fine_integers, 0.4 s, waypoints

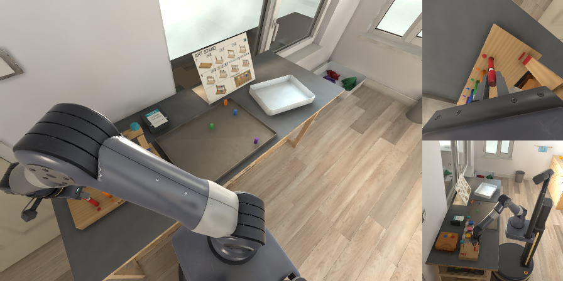R 439 387 145, 13 -11 -99, 61 80 -1, 17. Base. Camera 4 117 784, 51 -31 -80, -52 -86 0
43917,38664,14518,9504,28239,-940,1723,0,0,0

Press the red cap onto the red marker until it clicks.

43880,38596,13488,9503,28236,-924,866,13,-13,-1
